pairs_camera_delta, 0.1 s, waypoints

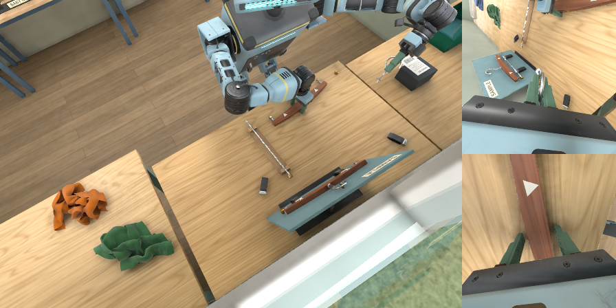R 322 -228 1249, 11 43 90, -63 -67 40, 59. L 588 -317 961, -51 71 48, 62 -8 78, 4. Base. Camera 1074, -12 -43 -90

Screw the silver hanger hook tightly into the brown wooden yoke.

R: position x=+0 y=+1 z=+2 rotation rx=-0.1 ry=-0.5 rz=-0.3 | L: position x=-1 y=+0 z=+0 rotation rx=-0.2 ry=+0.3 rz=+0.1 grip=-4 | base forward=+1 left=+0 turn_left=+0.0
